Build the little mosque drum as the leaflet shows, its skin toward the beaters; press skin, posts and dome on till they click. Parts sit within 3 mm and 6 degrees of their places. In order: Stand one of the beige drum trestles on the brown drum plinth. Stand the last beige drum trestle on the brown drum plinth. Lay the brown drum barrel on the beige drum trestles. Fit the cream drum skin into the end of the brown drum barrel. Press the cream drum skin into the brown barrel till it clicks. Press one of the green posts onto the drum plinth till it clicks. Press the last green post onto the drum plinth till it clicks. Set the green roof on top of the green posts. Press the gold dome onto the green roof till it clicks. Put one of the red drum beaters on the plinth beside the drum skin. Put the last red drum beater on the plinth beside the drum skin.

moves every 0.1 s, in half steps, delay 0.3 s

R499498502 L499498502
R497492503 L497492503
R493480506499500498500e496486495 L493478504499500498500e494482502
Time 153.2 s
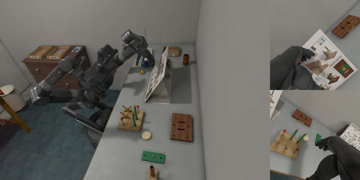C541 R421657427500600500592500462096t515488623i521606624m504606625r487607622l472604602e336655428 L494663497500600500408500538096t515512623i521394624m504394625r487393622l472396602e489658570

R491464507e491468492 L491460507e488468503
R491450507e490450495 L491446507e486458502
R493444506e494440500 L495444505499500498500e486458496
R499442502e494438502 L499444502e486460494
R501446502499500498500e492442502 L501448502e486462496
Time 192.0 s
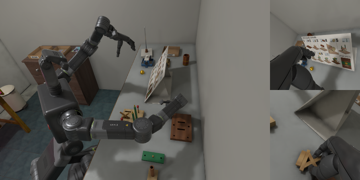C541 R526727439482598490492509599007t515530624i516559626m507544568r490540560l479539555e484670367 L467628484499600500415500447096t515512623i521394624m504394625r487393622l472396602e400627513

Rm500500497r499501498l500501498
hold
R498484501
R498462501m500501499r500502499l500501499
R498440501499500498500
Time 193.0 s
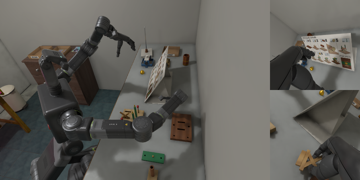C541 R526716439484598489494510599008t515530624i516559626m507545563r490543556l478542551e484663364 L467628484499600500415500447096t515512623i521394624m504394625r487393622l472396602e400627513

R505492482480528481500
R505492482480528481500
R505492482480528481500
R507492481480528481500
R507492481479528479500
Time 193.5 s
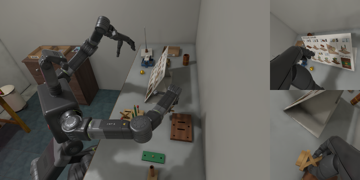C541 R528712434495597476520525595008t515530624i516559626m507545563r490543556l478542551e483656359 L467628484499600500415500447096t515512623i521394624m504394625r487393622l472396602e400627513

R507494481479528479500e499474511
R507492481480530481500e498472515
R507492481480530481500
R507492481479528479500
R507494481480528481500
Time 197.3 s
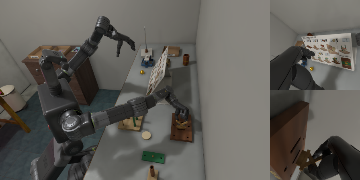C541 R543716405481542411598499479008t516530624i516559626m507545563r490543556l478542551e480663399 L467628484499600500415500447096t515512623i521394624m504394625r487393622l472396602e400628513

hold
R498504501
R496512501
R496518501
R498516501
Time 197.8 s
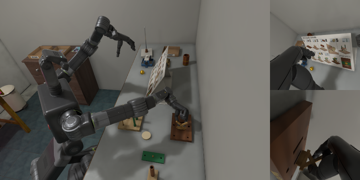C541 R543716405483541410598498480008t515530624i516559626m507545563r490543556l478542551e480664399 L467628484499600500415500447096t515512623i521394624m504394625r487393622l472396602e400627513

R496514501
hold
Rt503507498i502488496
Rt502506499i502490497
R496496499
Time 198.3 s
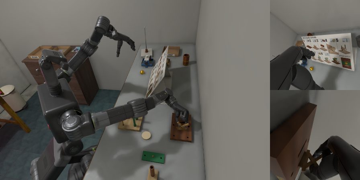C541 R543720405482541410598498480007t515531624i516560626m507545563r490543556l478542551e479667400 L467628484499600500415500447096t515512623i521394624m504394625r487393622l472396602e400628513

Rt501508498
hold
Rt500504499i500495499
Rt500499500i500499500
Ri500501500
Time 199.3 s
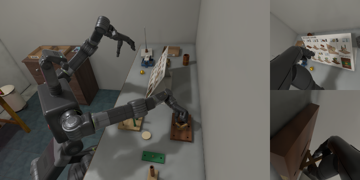C541 R542720405483541410598498480011t516527624i516561625m507545563r490543556l478542551e479667400 L467628484499600500415500447096t515512623i521394624m504394625r487393622l472396602e400627513

Rt499497500i499506500m500498507r500498507l501498506
Rt500501500m500499507l501500504
R500494508m499500506r500501503l500500503
R502486522t500501500m499500504r500500502l500500502
R503482532r500500502
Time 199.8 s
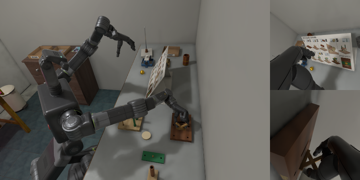C541 R542720405483541410598498480022t515521624i515572626m507543569r490541562l478540556e479667400 L467628484499600500415500447096t515512623i521394624m504394625r487393622l472396602e400628513

R502480535m500500501r500499502
R501484525l500500501
Rr500499501
Rl501499501
hold
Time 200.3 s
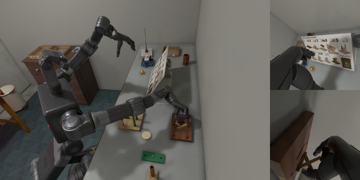C541 R544717412482541410598498480020t515522624i515572626m506543574r490541565l478540558e475670408 L467628484499600500415500447096t515512623i521394624m504394625r487393622l472396602e400627513

hold
hold
hold
R498494499508502498500t500502500i500497500
R498490499515506496500t501507499i501492499m500501499r500500499l500500499
R497484497521508492500t500502500i500497500m500501500r500501500l500500501e514482477
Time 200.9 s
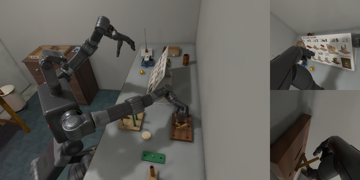C541 R544717412482541410598498480021t515522624i515572626m506543574r490540566l479539559e475670409 L467628484499600500415500447096t515512623i521394624m504394625r487393622l472396602e400627513

R497484497523510491500i500501500m500500501l500500501e513482471
R498484494525510493500
R496484495525510493500
R495478495526504495500
R489476497527496499500t500503500i500497500r500499500
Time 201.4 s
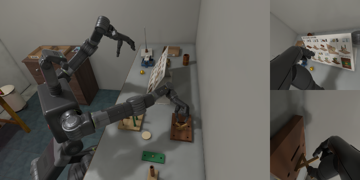C541 R544715412479557420596497473016t515525624i516569626m506543574r490541566l479539560e478665402 L466628484499600500415500447096t515512623i521394624m504394625r487393622l472396602e400627513

R482472495521482502500t500504499i500496499m500500499l500500499
R476470495514470506500t500502500i500498500m500501500
R474468495509464508500t500503499i500497499
R474468497507464509500t500507499i500493499m500500498r500501498l500500498
R474470497507464509500t500501500i500499500m500499500r500501500l501500500
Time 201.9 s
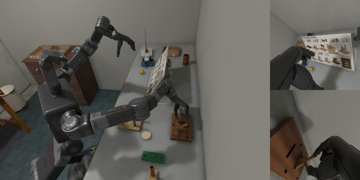C541 R541710412487571431598501482012t516528624i516567625m506543574r490540566l479539559e483654383 L467628484499600500415500447096t515512623i521394624m504394625r487393622l472396602e400627513

R474470495509464508500t500504499i500496499m500500499r500500499l500500499e495468433
R474470495509462508500t499496501i499504501m500500501r500500501l500500501
R474470495507462510500
R474470495507464510500m500500501
R474470495509464508500t500498500
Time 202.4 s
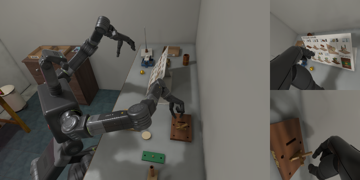C541 R536702411505576435598508517007t515532623i516563625m506543573r490540565l479539559e483646365 L467628484499600500415500447096t515512623i521394624m504394625r487393622l472396602e400628513

R474470495509464508500t500499500
R476470495509462508500
R476468495509462508500
R476470495507464509500
R476470495507464509500
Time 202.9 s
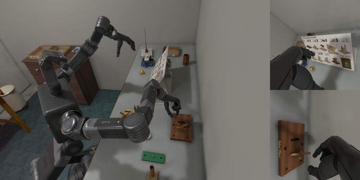C541 R530695410520581445586513549013t515527624i515566626m506543574r490540566l479539559e479644348 L467628484499600500415500447096t515512623i521394624m504394625r487393622l472396602e400628513

R477472494509466508500e480500454
R482476495508472506500e481496462
R487482498505480505500e490502478
R491492498e495504489
Re499500498
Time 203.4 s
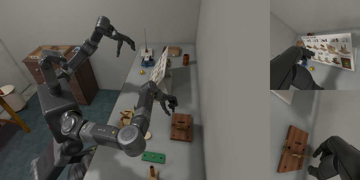C541 R526688409530586458566513574013t515527624i515566626m506543574r490540566l479539559e474643335 L467627484500600500415500447096t515512623i521394624m504394625r487393622l472396602e400627513

hold
hold
hold
hold
B500500499
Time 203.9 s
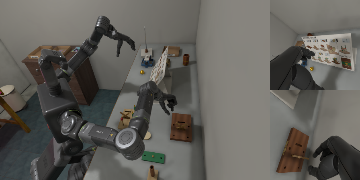C541 R525688408530586460563514577013t515527624i515566626m506543574r490540566l479539559e474644334 L467628484499600500415500447096t515512623i521394624m504394625r487393622l472396602e400627514

B500500491
B501501475
B502501458
B503501446
B503501437
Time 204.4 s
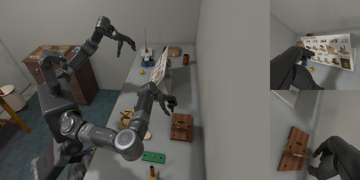C541 R525688403529586458565514574013t515527624i515566626m506543574r490540566l479539559e471644331 L469628481500600500414500450096t515512623i521394624m504394625r487393622l472396602e403627512

B503502434
B502502438
B502501445
B502501458
B501501474
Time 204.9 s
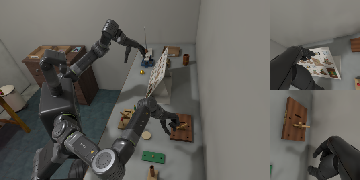C541 R520688368518586453581514558013t515527624i515566626m506543574r490540566l479539559e451644310 L483628456499600500404499471096t515512623i521394624m504394625r487393622l472396602e426627502

B500500490
hold
hold
hold
R484488517502496499500
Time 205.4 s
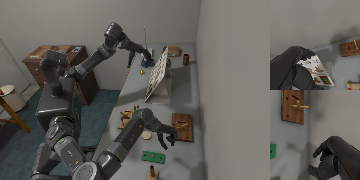C541 R515688355514586452585514550013t515527624i515566626m506543574r490540566l479539559e442644303 L486628446499600500402500479096t515512623i521394624m504394625r487393622l472396602e434627497

R467478537502490501500
R450466558505484503500
R438462574507480504500
R429464581507478504500
R426468584507476504500e507474517
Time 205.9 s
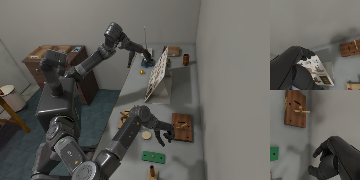C541 R510684362517588455582513556013t515527624i515566626m506543574r490540566l479539559e442643303 L486628446499600500402500479096t515512623i521394624m504394625r487393622l472396602e434627497

R426476584507476504500
R427482586509476504500
R427490586509476504500
R425494588508476506500
R427498586508476506500e524480539
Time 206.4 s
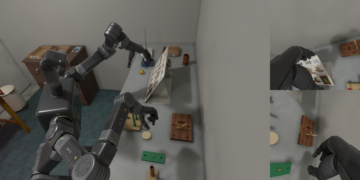C541 R492678384523591465567511573013t515527624i515566626m506543574r490540566l479539559e444638308 L486628447499600500402500479096t515512623i521394624m504394625r487393622l472396602e434627497

R427500586509476504500e522478541
R427506586509476504500e526482547
R427518586508476506500e531490551
R430534582507478504500e536498558
R434548575507478504500e535508557
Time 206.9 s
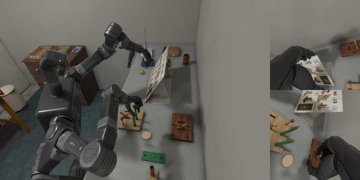C541 R473678407526594477550507587013t515527624i515566626m506543574r490540566l479539559e450633318 L486628447499600500402500479096t515512623i521394624m504394625r487393622l472396602e434627497

R439562570509480504500
R445574564507482504500
R450576558507484502500
R453574553507484502500
R462560542504488501500
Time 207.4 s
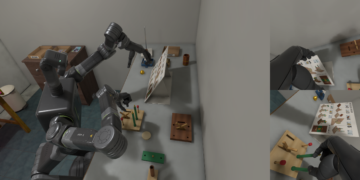C541 R457692427526596488532503595013t515527624i515566626m506543574r490540566l479539559e460636334 L486628447499600500402500479096t515512623i521394624m504394625r487393622l472396602e434627497

R473542529502492501500
R485520515502496501500
R493506504
hold
hold
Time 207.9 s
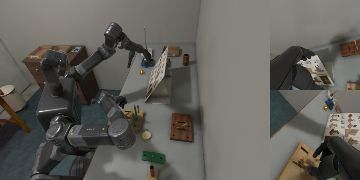C541 R449706436525597493523501597013t515527624i515566626m506543574r490540566l479539559e466645346 L486628447499600500402500479096t515512623i521394624m504394625r487393622l472396602e434627497

hold
hold
hold
R499498498
hold
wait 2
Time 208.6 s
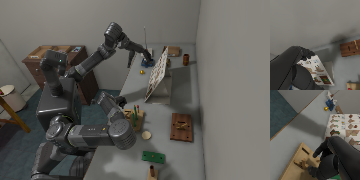C541 R449706436525597494523500597013t515527624i515566626m506543574r490540566l479539559e466645345 L486628447500600500402500479096t515512623i521394624m504394625r487393622l472396602e434627497

R502514499499498498500e501508502
R506532498e502518501
R510546497e505530496
R512550499500498500500t500503500i500496500e506538492
R512544499t500505500i500494500e503536497
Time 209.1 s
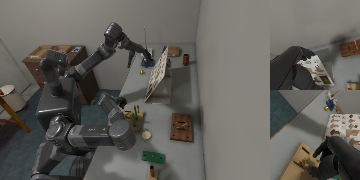C541 R450709436526596494523500597013t515527624i515566626m506543574r490540566l479539559e466647345 L486628447500600500402500479096t515512623i521394624m504394625r487393622l472396602e434627497

R508532498e503526495
R502518499t500504500i501494500e501514498
R500506500t500504500i501494500
Rt500504500i501494500
Rt500504500i501494500
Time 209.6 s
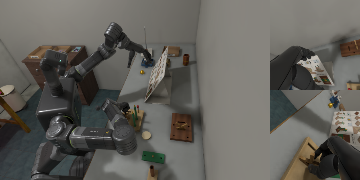C541 R453720435525597494522501598005t515532624i515560626m506543574r490540566l479539559e467654345 L486628447499600500402500479096t515512623i521394624m504394625r487393622l472396602e434627497

Rt500504500
Rt501504499i501494498
Rt501508497i501490496m500500497r500500497l500500498
Rt501513495i502486494l501500497
Rm500500497r500500497
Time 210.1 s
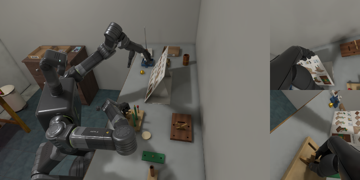C541 R453719436526597494522500598000t515535625i517555626m506543574r490540566l479539559e467654345 L486628447500600500402500479096t515512623i521394624m504394625r487393622l472396602e434627497

R498486501t501514496m500500497r500500497l501501497
R498464501m500500497
R498442501i502486495m500500497r500500497l500500498
R498432499m500500497r500500497l500500498
R498418501e487440489
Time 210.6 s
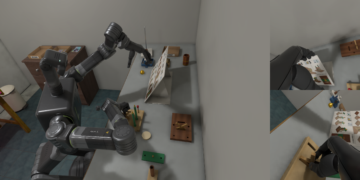C541 R453717436526597494522500598000t515536624i516554626m506544569r490540561l479540555e467652344 L486628447499600500402500479096t515512623i521394624m504394625r487393622l472396602e434627497

R498402501m500500497r500501497l500501498e482430487
R499390502e477428484
R500386500e474436482
R514388498m500501498r499501499l500501499e475448478
R534396494500500500500e475460472
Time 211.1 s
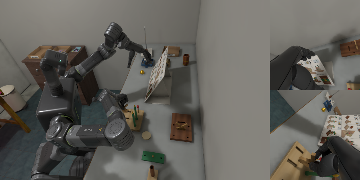C541 R453694436526596494522500598000t514537624i516554626m506544565r491541557l479541552e463636341 L486628447499600500402500479096t515512623i521394624m504394625r487393622l472396602e434627497

R559416489e483484471
R585446484t503513496r500501499e493508469
R603470481
R608488479
R608496479
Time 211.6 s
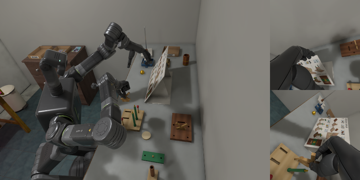C541 R464671433526596494521500598000t514537624i516554626m506545563r490542556l478542551e458629335 L486628447500600500402500479096t515512623i521394624m504394625r487393622l472396602e434627497

R610498477
R608498479e509522502
R607498480e509516508
R609502481e513520517
R607512480e517528524
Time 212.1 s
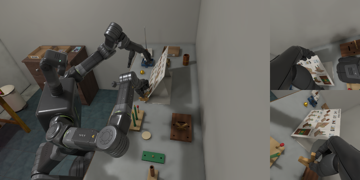C541 R494670428525597494521500598000t515536624i516554626m506545563r490543556l478542551e460636332 L486628447500600500402500479096t515512623i521394624m504394625r487393622l472396602e434627497

R603526481e518532526
R593546482e515534523
R581566485
R569580486
R557592490
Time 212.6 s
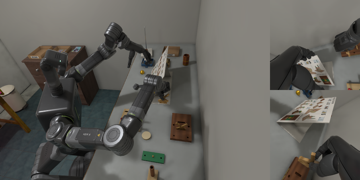C541 R521676422525597494521500598000t515536624i516554626m506545563r490543556l478542551e464643338 L487628447499600500402499479096t515512623i521394624m504394625r487393622l472396602e434627497

R554596491
R550596492e510550526
R547592491501502498500
R538578493
R526552495
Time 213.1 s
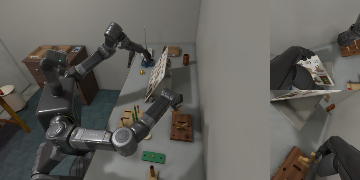C541 R539702419525597494522500598000t515536624i516554626m506545563r490543556l478542551e467656344 L486628447500600500402500479096t515512623i521394624m504394625r487393622l472396602e434627497

R514528498
R506514498
R502506501
R502502499
hold
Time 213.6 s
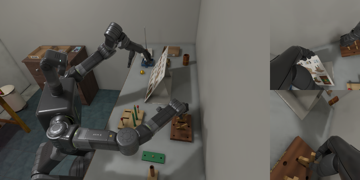C541 R544713418525597495522500598000t515536624i516554626m506545563r490543556l478542551e468664349 L486628447500600500402500479096t515512623i521394624m504394625r487393622l472396602e434627497

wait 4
R496496501
hold
R496496499
hold
hold
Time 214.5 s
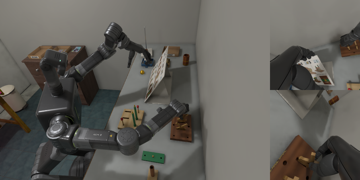C541 R545714418526596494522500597000t515536624i516554626m506545563r490543556l478542551e468665349 L486628447499600500402500479096t515512623i521394624m504394625r487393622l472396602e434627497

hold
R497500503502502499500
R497504503502506501500
R496506501504508501500
R496504501504506499500
R496502501502504499500
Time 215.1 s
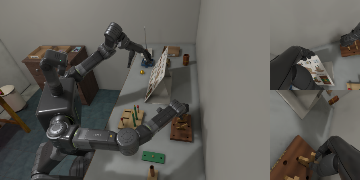C541 R545714418526596495523499597000t515536624i516554626m506545563r490543556l478542551e468665349 L486628447500600500402500479096t515512623i521394624m504394625r487393622l472396602e434627497

hold
hold
hold
R498504501
R498510501
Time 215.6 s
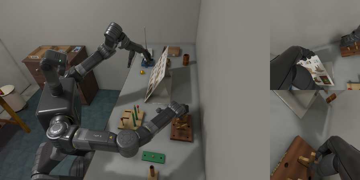C541 R544715418525597496527497596000t515536624i516554626m506545563r490543556l478542551e468665348 L486628447500600500402500479096t515512623i521394624m504394625r487393622l472396602e434627497

R498516501
R498516501
R496514501500500500500
hold
hold
hold
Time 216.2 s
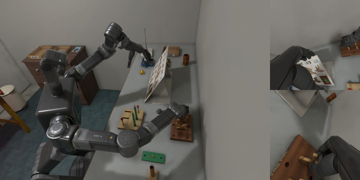C541 R545719418525597496527497596000t515536624i516554626m506545563r490543556l478542551e468668348 L486628447500600500402500479096t515512623i521394624m504394625r487393622l472396602e434627497

Rt501507498i501493498
Rt500501500i500499500
Rt500499500i500501500
Rt500498500i500501500
Rt501498499i500502499
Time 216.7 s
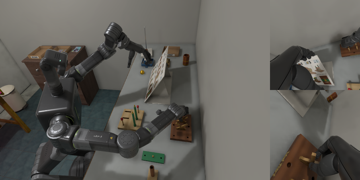C541 R545719418525597496527497596000t515536625i516555626m506545563r490543556l478542551e468668348 L486628447500600500402500479096t515512623i521394624m504394625r487393622l472396602e434627497

Rt501498500i500503500
Rt501493500i499510499m500499504r500500503l500500502
Rr500499504l500499503
Rt500497500m500498505r500498507l501497504
Rm500500506l501498505
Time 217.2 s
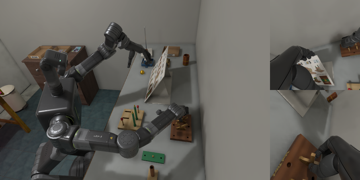C541 R545719418525597496528497596004t515533624i516558626m506545563r490543556l478542551e468668348 L486628447500600500402500479096t515512623i521394624m504394625r487393622l472396602e434627497

R494490502r500500504l500500503
R490476501m500501504r500500502l500500503
R488458501i500499500r500500502e499474490
R486446502m500500502e499468490
R484444502r500500501l500500501e500470492
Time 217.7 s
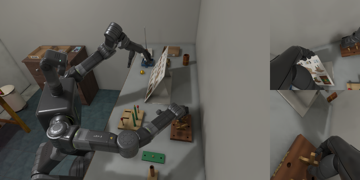C541 R544718418525597496527497596012t515528625i515566625m507543571r490541564l478540557e468667347 L486628447499600500402500479096t515512623i521394624m504394625r487393622l472396602e434627497

R486454502
R490470501
hold
hold
hold
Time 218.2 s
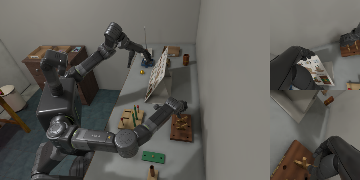C541 R541706419526597496527497596011t515528625i515565625m507543574r490541565l478539559e467660344 L486628447500600500402500479096t515512623i521394624m504394625r487393622l472396602e434627497

hold
R498478501
R498460501
R498452501
R496460501
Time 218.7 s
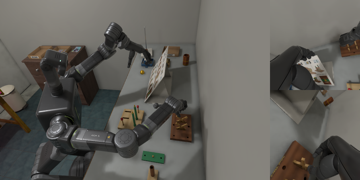C541 R541705418525597496527497596011t515528625i515565625m507543574r490541566l478539559e467659344 L486628447499600500402500479096t515512623i521394624m504394625r487393622l472396602e434627497

R496474501
hold
hold
hold
R498498501
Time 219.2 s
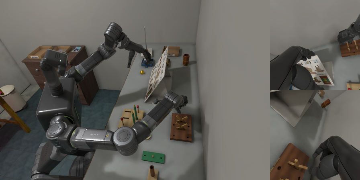C541 R541697419525597496527497596011t515528625i515565625m507543574r490541566l478539559e467656345 L486628447500600500402500479096t515512623i521394624m504394625r487393622l472396602e434627497

B500501499
B501505495
B502513488
B503522480
B504532472
B505541464
B507548458
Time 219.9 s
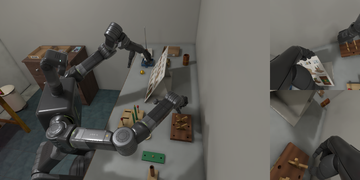C541 R541697417525597496530496595011t515528625i515565625m507543574r490541566l478539559e465656347 L487628446499600501402500481096t515512623i521394624m504394625r487393622l472396602e436627500

B508554452
B509559447
B510563443
B511565441
B511568439
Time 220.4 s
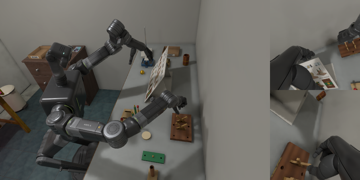C541 R538697415524597491546497589011t515528625i515565625m507543574r490541566l478539559e451656358 L490628454500600500400500499096t515512623i521394624m504394625r487393622l472396602e449627514

B511567440
B511566441
B510563444
B509559447
B509554451
